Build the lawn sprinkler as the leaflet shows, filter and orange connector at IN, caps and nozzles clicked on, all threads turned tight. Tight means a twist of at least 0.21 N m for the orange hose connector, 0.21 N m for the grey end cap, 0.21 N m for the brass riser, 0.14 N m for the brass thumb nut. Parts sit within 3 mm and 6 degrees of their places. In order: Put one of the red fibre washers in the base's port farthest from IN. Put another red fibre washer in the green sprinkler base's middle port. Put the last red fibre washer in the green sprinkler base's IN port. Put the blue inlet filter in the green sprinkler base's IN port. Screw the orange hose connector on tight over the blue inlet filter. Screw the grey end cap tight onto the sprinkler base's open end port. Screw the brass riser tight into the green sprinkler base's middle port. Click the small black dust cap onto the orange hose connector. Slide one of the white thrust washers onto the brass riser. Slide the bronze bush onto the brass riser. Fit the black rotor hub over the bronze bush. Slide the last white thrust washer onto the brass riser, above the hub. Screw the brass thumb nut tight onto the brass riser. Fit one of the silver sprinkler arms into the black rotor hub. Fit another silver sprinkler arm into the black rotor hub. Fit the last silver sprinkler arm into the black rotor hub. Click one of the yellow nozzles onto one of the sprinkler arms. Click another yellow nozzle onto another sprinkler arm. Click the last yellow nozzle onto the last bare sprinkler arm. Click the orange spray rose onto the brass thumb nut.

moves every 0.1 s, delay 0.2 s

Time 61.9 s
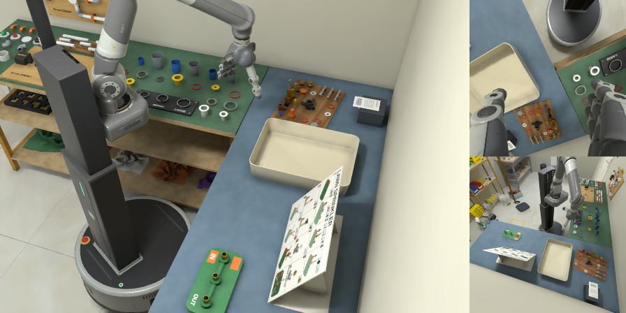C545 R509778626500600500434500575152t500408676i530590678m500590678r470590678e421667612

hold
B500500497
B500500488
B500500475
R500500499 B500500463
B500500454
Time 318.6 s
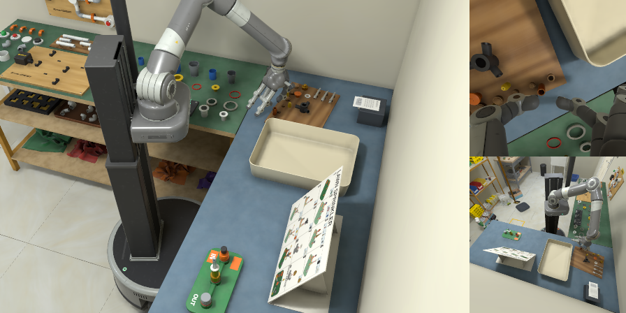C545 R547836668496600497420495440028t500474658i530624657m500524660r470624657e470707669

R501502499
hold
hold
hold
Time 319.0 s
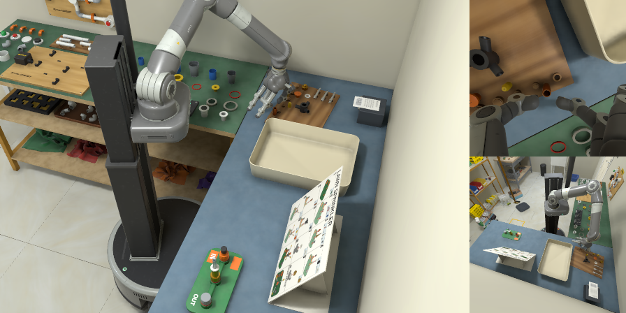C545 R548840670497600498420496440028t500474658i530624657m500524660r470624657e471711671

hold
hold
R500499499
hold
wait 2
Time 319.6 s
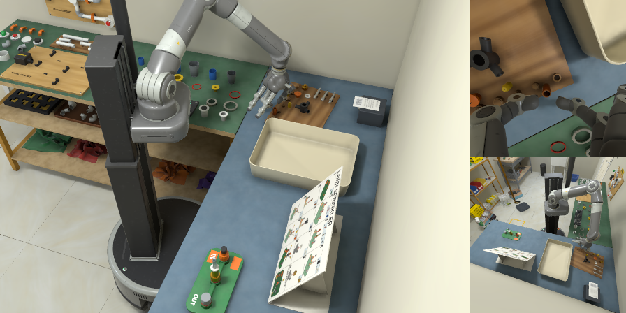C545 R548839669497600498420496440028t500474658i530624657m500524660r470624657e471711670

R500511500
R500520500
R500520500
R500513499
R500506500
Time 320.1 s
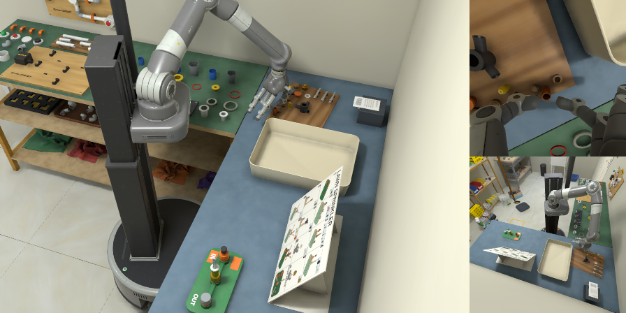C545 R548844669497600498420496440028t500474658i530624657m500524660r470624657e473714671

R500502500
hold
Rt500504500m500496500
Rt500505500m500495500
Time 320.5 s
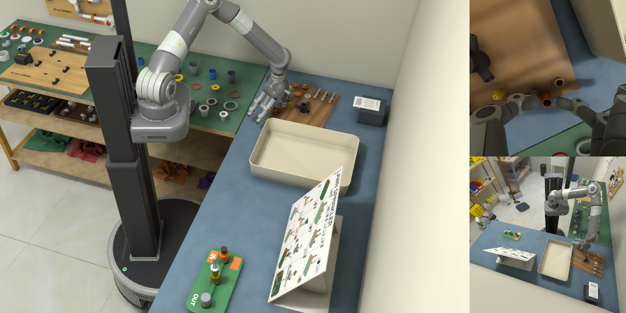C545 R548847669497600498420496440028t500474658i530624657m500524660r470624657e474716672

Rm500495500
Rt500504500m500495500
Rm500495500
Rt500503500m500495500
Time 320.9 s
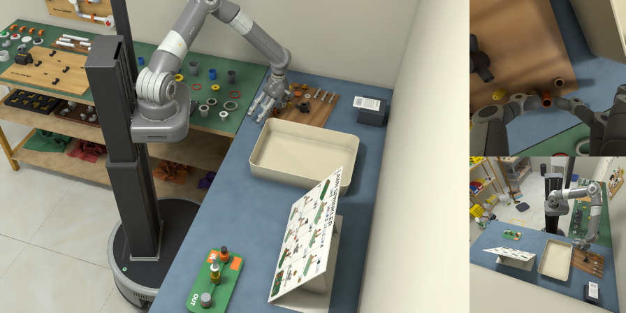C545 R548847669497600498420496440020t500477658i530624657m500520660r470624657e474716672

Rt500499499m500498499
Rt500502498i500497502m500495497r500496504
Rt500504497i500493506m500492495r500493506
Rt500505497i500492507r500493506
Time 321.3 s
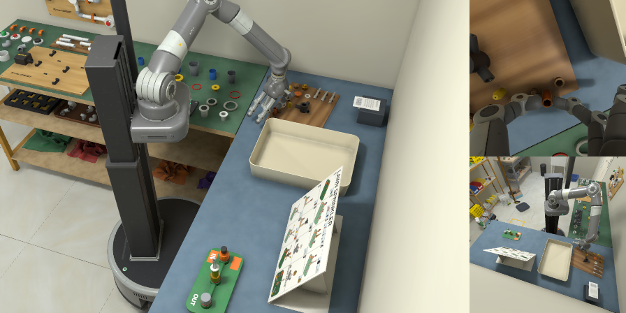C545 R548847669497600498420496440016t500478658i530624657m500517661r470624657e474716672

R500499500t500506497i500492506m500491496r500492506
R500496500i500492506r500492506
R500491500t500506498i500492506r500492506
R500485500i500492505r500492505
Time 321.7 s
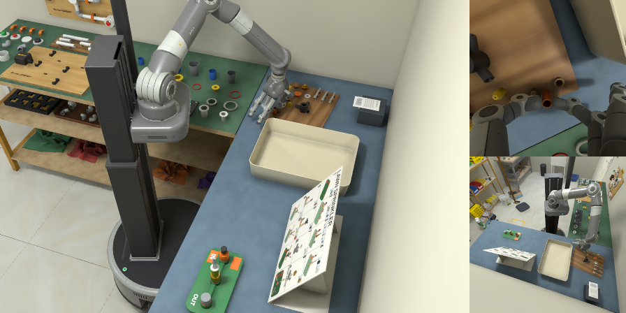C545 R548847669497600498420496440014t500479657i530615665m500516659r470616664e474716672

R500481500i500492505r500492505
R500487500i500496502r500493504
R500495499i500495503r500493504
Ri500495503r500494503
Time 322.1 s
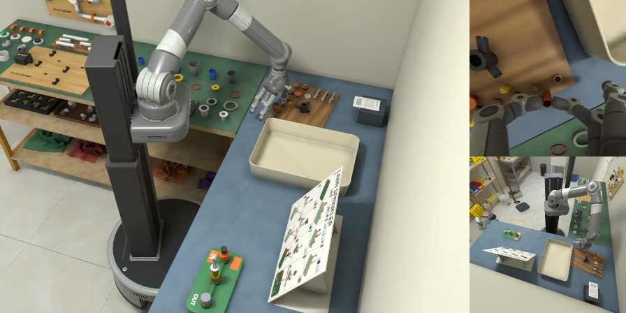C545 R548841669497600498420497440014t500479657i530606671m500516660r470606671e472712671

R500500500
Rr500496502
Rr500496502
hold
R500500500
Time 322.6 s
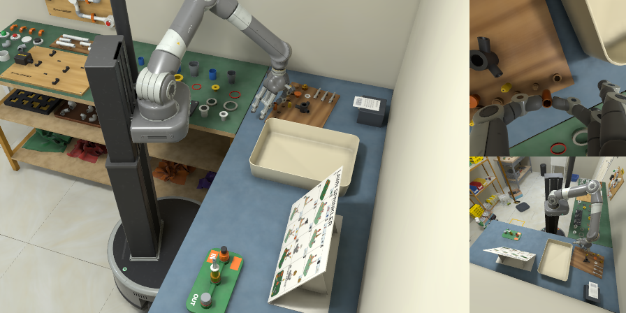C545 R548840669497600498420496440014t500479657i530601674m500516660r470599675e472711670

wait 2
R499489500
R499476500
R499460499
R498450494
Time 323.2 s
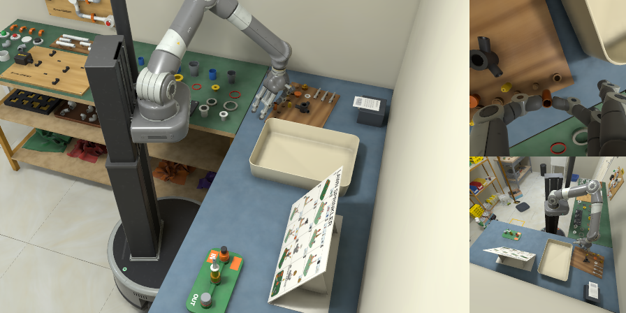C545 R548839669497600498420496440014t500479657i530601674m500516660r470596676e471710670

R495451478500499500500
R490460462
R487470451500499501500
R485476446
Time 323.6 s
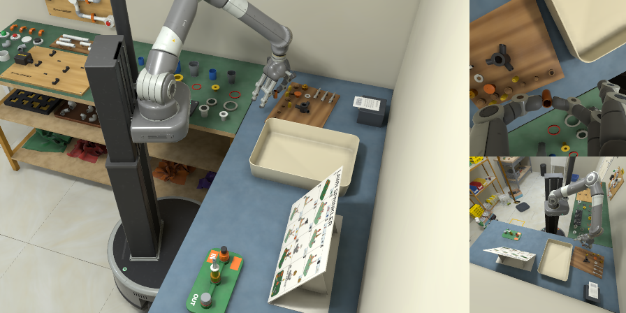C545 R547820665498600498420497440014t500479657i530600674m500516660r470596676e465698664

R485481443499498501500
R484484442
R484487442499499501500
R484488441499499501500
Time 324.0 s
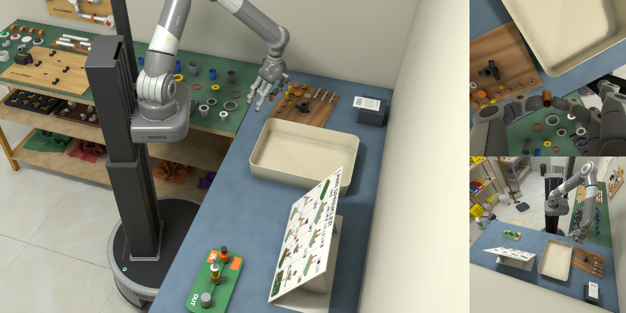C545 R541808643498600498422497438014t500479657i530600674m500516660r470596676e461684651

R484489440
R484490441499499500500
R484491441499498500500
R484491441
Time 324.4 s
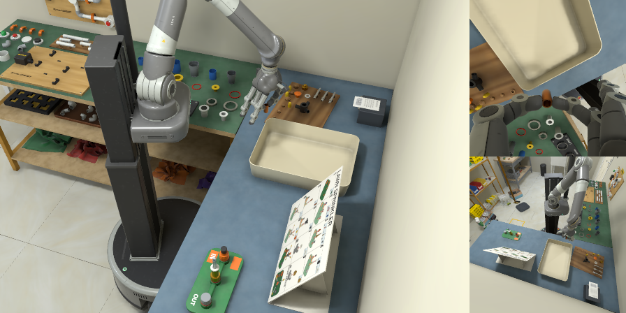C545 R533803617497600498423497437014t500479657i530600674m500516660r470596676e458674638

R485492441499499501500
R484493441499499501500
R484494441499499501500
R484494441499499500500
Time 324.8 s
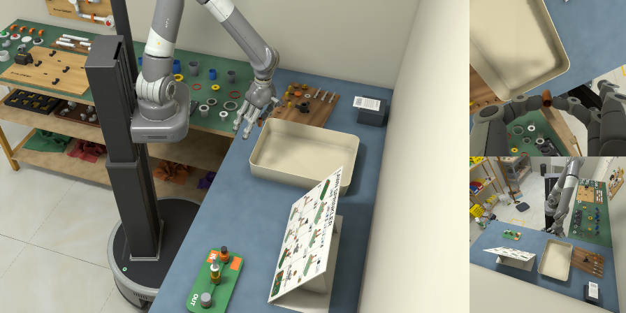C545 R526799591497600498424497435014t500479657i530600674m500516660r470596676e457668624

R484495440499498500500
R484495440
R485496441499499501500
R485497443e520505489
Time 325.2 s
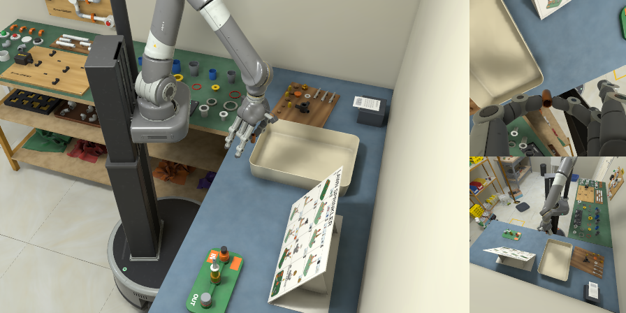C545 R518796565497600498426497433014t500479657i530600674m500516660r470596676e458665612

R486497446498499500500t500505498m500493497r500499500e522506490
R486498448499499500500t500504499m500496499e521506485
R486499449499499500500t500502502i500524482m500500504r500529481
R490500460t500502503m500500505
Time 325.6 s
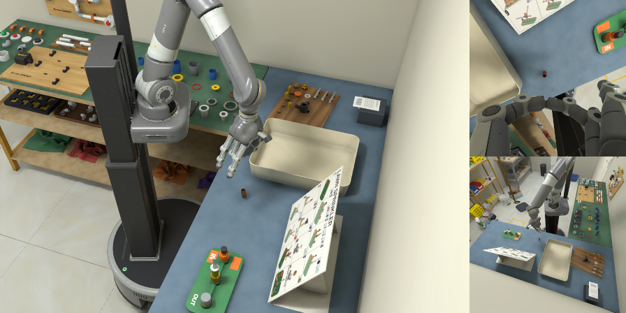C545 R511795540497600498427496432001t500484655i530600674m500508656r470596676e465667605

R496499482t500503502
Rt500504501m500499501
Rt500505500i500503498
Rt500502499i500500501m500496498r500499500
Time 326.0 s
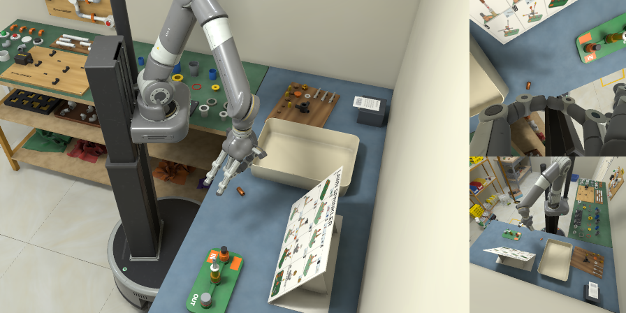C545 R507795524497600498427496431000t500486658i530622659m500508660r470622659e472669598

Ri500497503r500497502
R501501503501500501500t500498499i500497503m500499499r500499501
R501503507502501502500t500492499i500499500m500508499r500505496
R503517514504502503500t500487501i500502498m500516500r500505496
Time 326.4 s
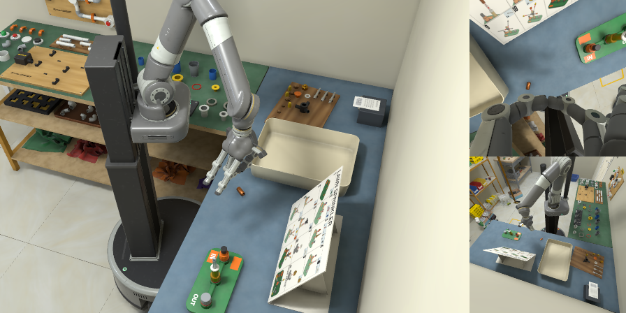C545 R507794524497600497427495431000t500488658i530624657m500508660r470620661e472669599

R505534522506503505500t500487501m500516500r500505496
R507546526508504507500t500491500
R507551528509505508500i500503497
R505554527509505508500
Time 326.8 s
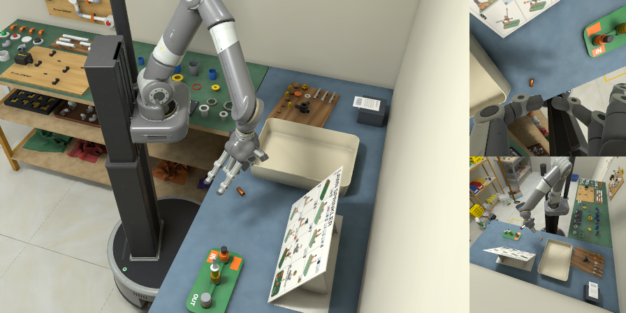C545 R508802531492600503426496433018t500478658i530621660m500520660r470623659e480673599

R505554526509504508500
R503554523508504508500i500503497
R501552518507504507500
R499540512i500503497
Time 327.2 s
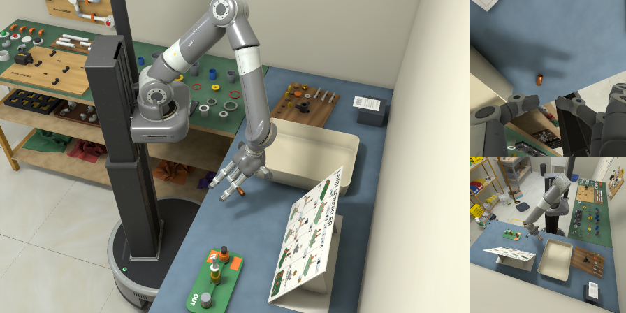C545 R510826543479596518422494438028t500474657i530620661m500524660r470623658e501689596

R498526506502501500500i500503497
R498512502i500503497
R499504500i500503497
hold
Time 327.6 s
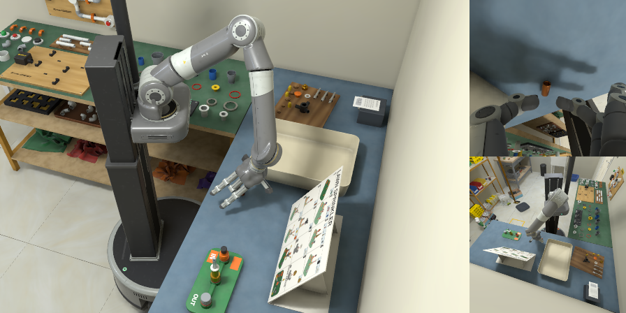C545 R510844549473593526420493440028t500473658i530618663m500524660r470623659e513703592

hold
hold
hold
R499506501499499500500i500506495
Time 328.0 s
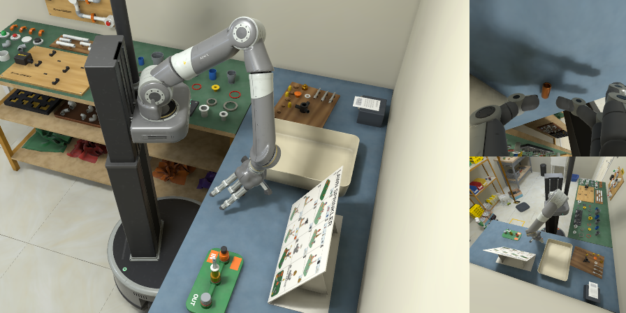C545 R510845549474593526420494440028t500473658i530616665m500524660r470623659e513704591

R498512502499498500500
R497518503500498500500
R497521503i500505496
R498517502i500505496
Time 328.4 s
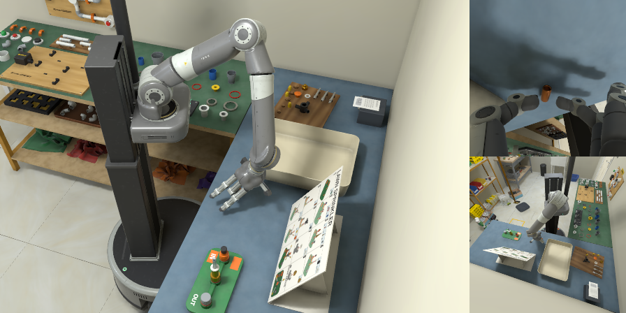C545 R510848550473593524421493439028t500473658i530618663m500524660r470623659e514705592

R499510502i500505496
R499505501i500504496
Ri500502498
Ri500502498
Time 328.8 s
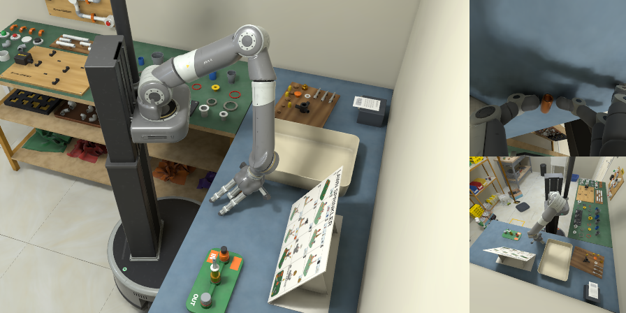C545 R509855551473593525421494439027t500474657i530622659m500524660r470623659e517710590

Rt500504501m500495500
hold
Rm500495500
Rt500503501m500495500
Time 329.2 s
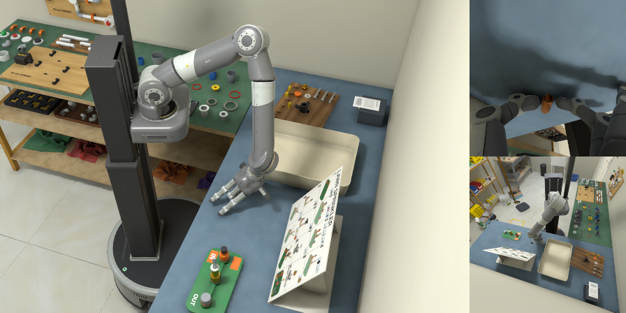C545 R509855551474593525421494439024t500475657i530624657m500523660r470623659e517710590

Rm500495500
Rt500502501m500495500
Rt500498501m500499500
Rt500499500i500497502m500497498r500499500
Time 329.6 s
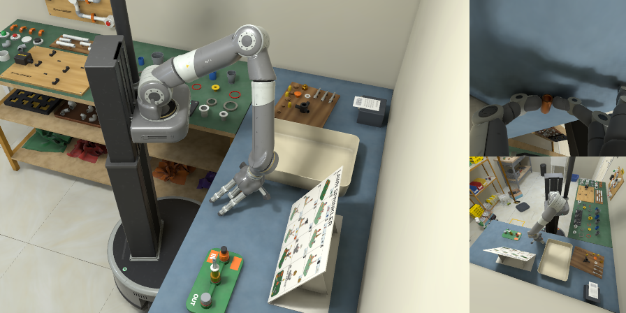C545 R509855551474593525421494439016t500478657i530624657m500517660r470623659e517710590

Rt500501499i500493506m500496497r500495504
Rt500503500i500493506m500495498r500493506
Ri500492506r500495504
Ri500492506r500497502
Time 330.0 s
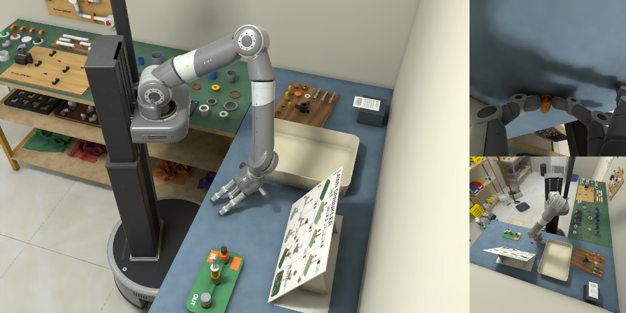C545 R509855551474593525421494439015t500477656i530622659m500516659r470617663e517710590

Ri500492506r500497502
Rt500503500i500492506r500497502
Rr500495503
R500501500
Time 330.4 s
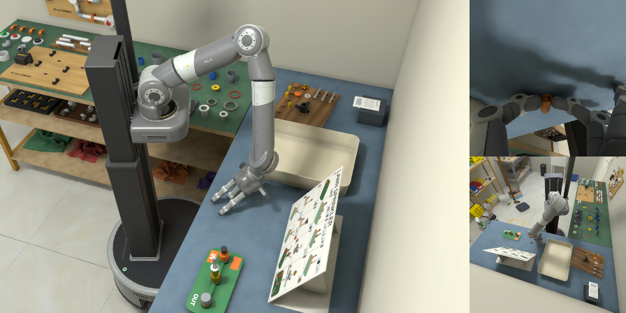C545 R509855550473593524421493439015t500478657i530620661m500516660r470612667e517710590

R500499501i500492506m500495498r500496503
R500495501r500495503
R500490501t500504499i500492506r500496502
R500486500i500492505r500500499
R500485500t500503499i500492505m500497499r500500499
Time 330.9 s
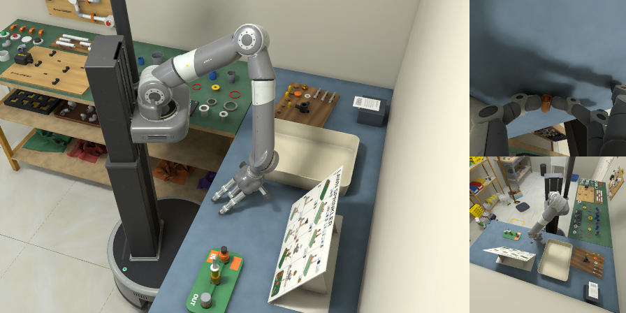C545 R509854550473593524421493439014t500478658i530615664m500516660r470607671e516709591

R500488500t500502499i500495503r500501499
Ri500499501r500502499
R500499500i500502499r500504498
Rm500496498
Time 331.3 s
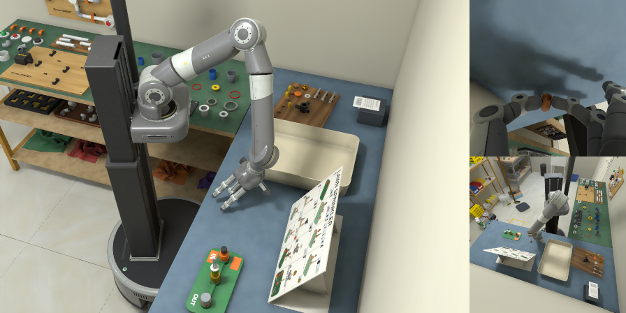C545 R509848551474593524421494439014t500479658i530606670m500516661r470605671e514705592

Ri500501500r500501500
R500496500501497497500t500503498i500498501m500495497r500497502
R499490499503492491500t500504498i500496502m500494497r500496502
R499484496505487483500i500497501
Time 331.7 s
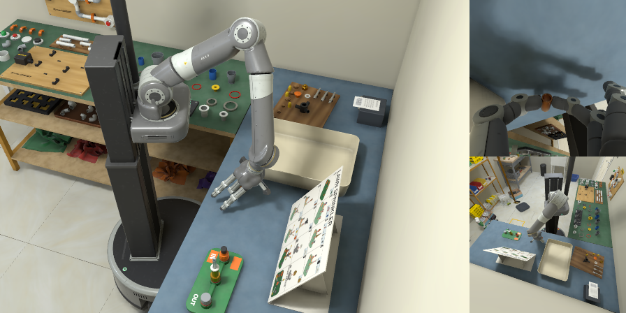C545 R509848551473593524421494439014t500479658i530608669m500516661r470609669e514705592

R500480492507482477500i500496502r500497502
R501479488507479474500i500496502r500496502
R502484485504479473500
R504489482502481474500
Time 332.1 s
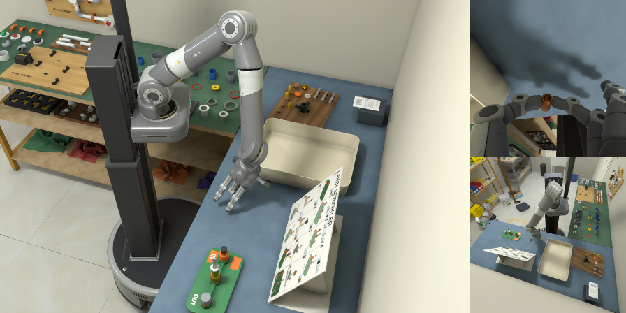C545 R509842549491596527436515425014t500479658i530604671m500516660r470605671e503692582

R505492481501482475500
R505496480500482476500
R504500481498483476500e480505460
R505502481497484475500
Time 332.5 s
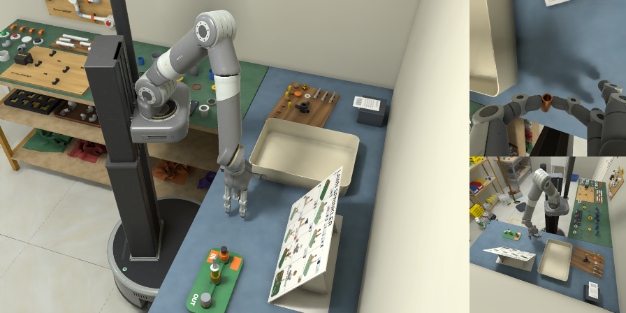C545 R511836542519593532472537411014t500479657i530601673m500516660r470601673e487684563

R505504481496484475500
R505506480495485475500
R505508481494486474500
R505509481492486474500
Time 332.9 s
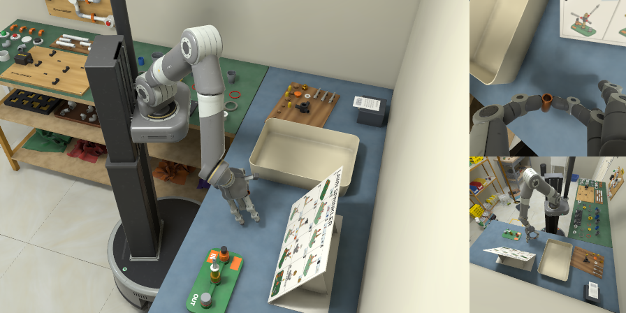C545 R514836533543583536510535407014t500479657i530601673m500516660r470601673e478687545

R506511480490487472500
R506513480489487470500
R504514483490489473500
R503513488491492479500
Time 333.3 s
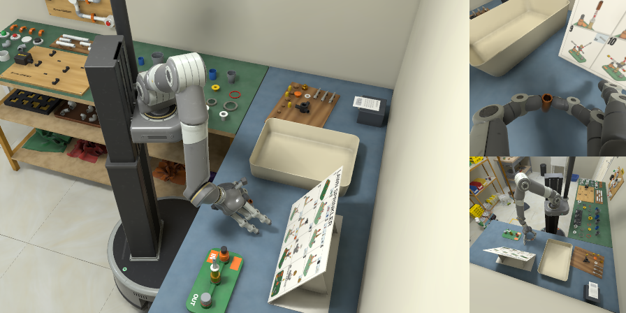C545 R517839524565566538541512409014t500479657i530601673m500516660r470601673e467699525

R502510495494496486500
R501504499
hold
Rm500495498
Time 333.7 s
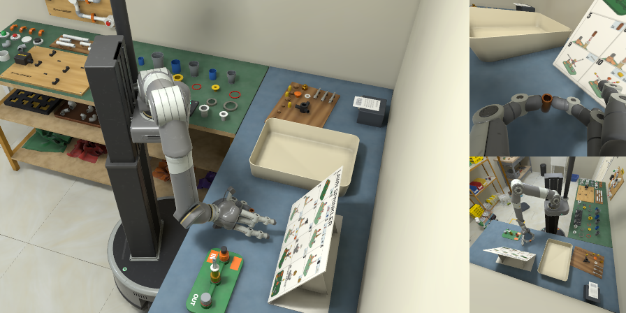C545 R519844519578548539552485416014t500479657i530601673m500516660r470601673e455714511

R500501501t500502499i500503498m500497499r500503498
R500501500500500500500i500506497r500506497
R500502500i500507496r500507496
R500507501i500506497r500506497
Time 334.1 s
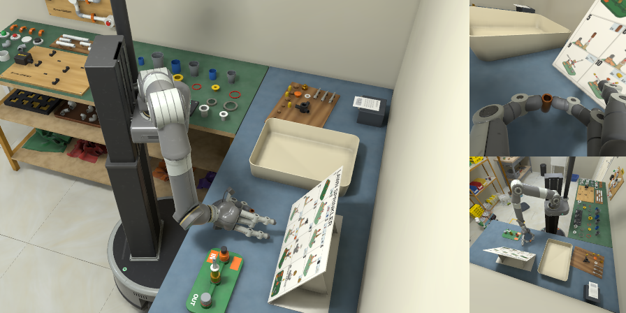C545 R519844519579548539551484416014t500479657i530601673m500516661r470601673e455715510

R499513501
R499513501i500503498m500496498r500503498
R500509500i500501499m500497499r500501499
Rt500501500i500499500m500499500r500499500
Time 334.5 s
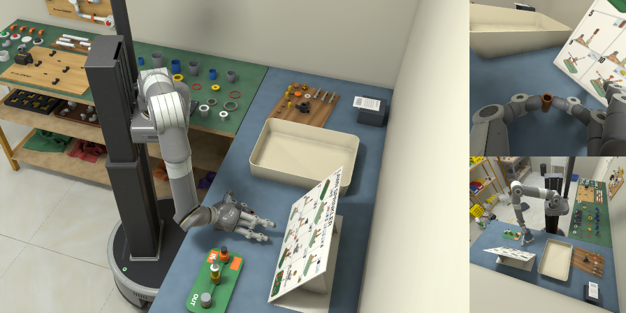C545 R519848519579548539552484416014t500479657i530609669m500516661r470609669e455718509

Rt500499500i500499501m500501500r500499501
Rt500497500i500499501m500502500
Rt500496500m500503500
Rt500495500i500501500m500505499r500500499
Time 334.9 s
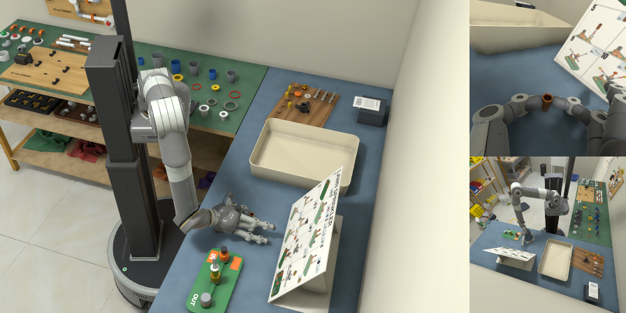C545 R519850519579548539551484416015t500479657i530609669m500517661r470609669e455720508

Rt500494500i500508494m500508499r500508494
Rt500497500i500512491m500506499r500512491
Ri500512491r500512492
Ri500509493r500509493
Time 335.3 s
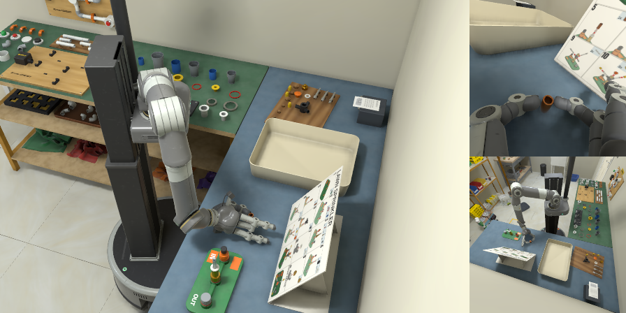C545 R519850519579548539552484416025t500474657i530611668m500522661r470609668e455720508

R499499500i500505496r500505496
R496493498i500502498r500502498
R493488497r500504496
R492485496
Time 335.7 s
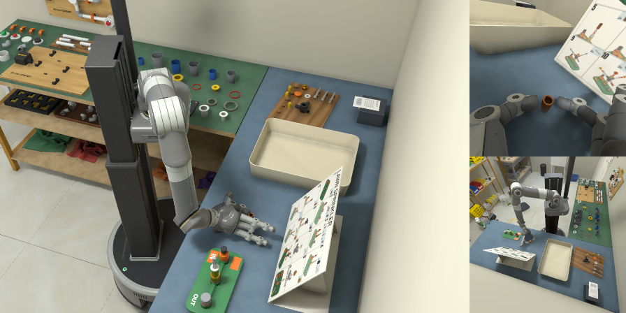C545 R518850519579548539552484416030t500472657i530623659m500526660r470621660e455720508

R493487496i500503497
R496492498r500505496
hold
Rr500503497
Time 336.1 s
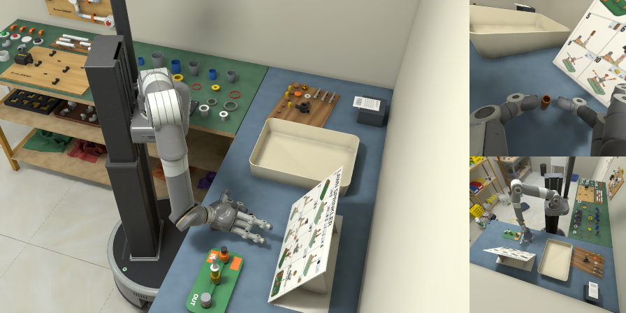C545 R515844517579548539551484416030t500472657i530622660m500526660r470622660e453714510

hold
R500499500500500501500
R501495500498500506500
R501491501495501513500
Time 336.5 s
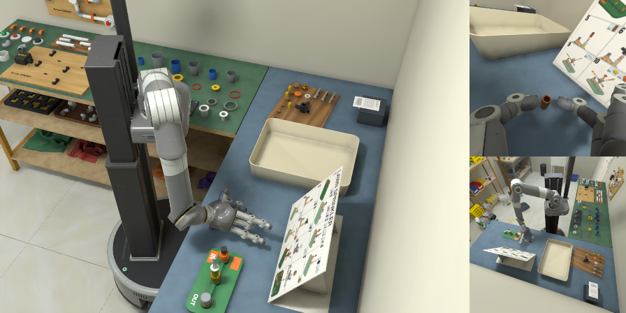C545 R515843517579548539552484416030t500472657i530622659m500526660r470625657e453714510

R502486502492502520500
R503482503490503525500i500503497m500499500e527446554
R504484502489503525500t500501500i500502498m500497499r500499501e518452553
R504490502490503523500t500504499i500499500m500494497r500495505e518465548
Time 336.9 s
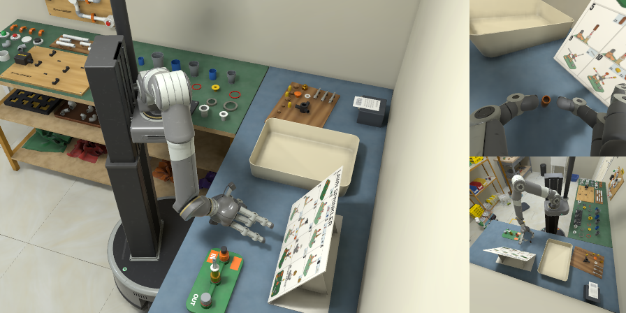C545 R515840517569564534552489416030t500472657i530622659m500526660r470625657e461701520

R504494501490503522500t500502500i500503497m500497499r500499501e524475546
R504497502490503521500t500501501i500505496m500501501r500501499e525482542
R504502502491503519500t500499501i500503497e524491534
R503507501491503517500i500505496e527499529
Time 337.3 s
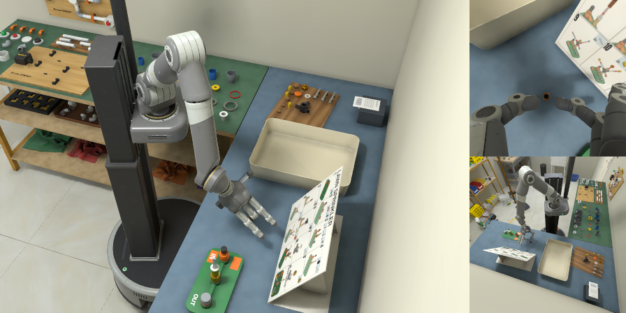C545 R516836518543588520551495414024t500474657i530618662m500521658r470622659e470685541

R504510500491503517500e532503530
R504510501491503517500e537508533
R503510502492503515500
R502508501493502513500
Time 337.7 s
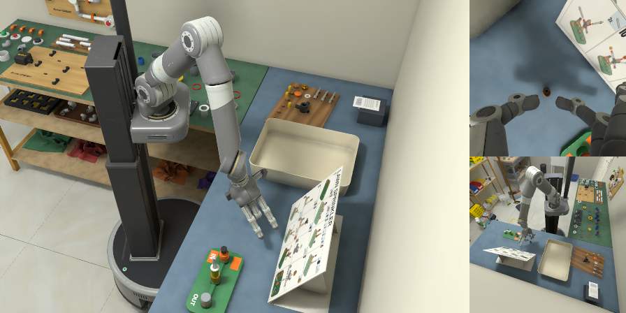C545 R517838518519598507547497412027t500474658i530624658m500524660r470625657e481684554

R500505500495501508500
R500502500
hold
hold
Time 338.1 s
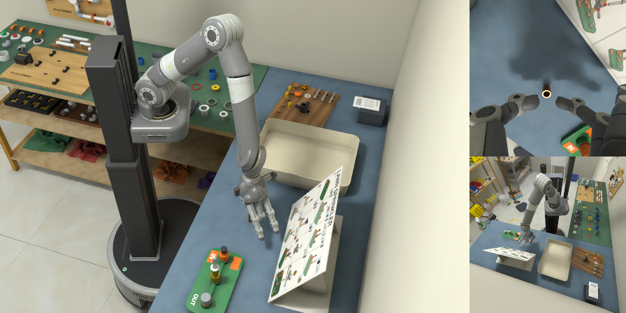C545 R518841518502600497545497411027t500474658i530624657m500524660r470625657e494688567

R500511501
R500520501
R500519499
R500513500
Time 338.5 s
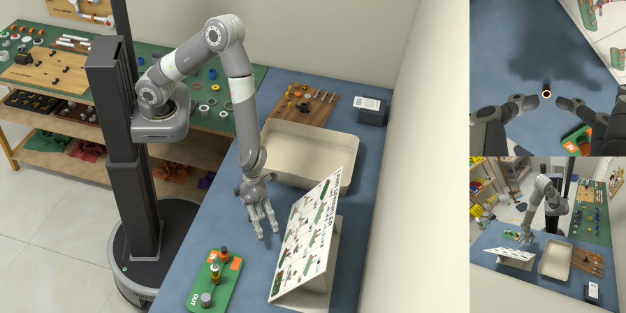C545 R517843518502600497545496411027t500474658i530624657m500524660r470625657e496689566

R500506500
R500502500
hold
Rt500505500m500496500
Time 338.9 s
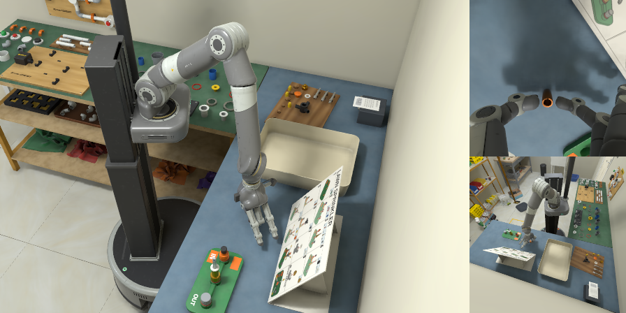C545 R517850518501600497545497411027t500474658i530624657m500524660r470625657e498693563

Rt500506500m500495500
Rm500495500
Rt500504500m500495500
Rt500503500m500495500
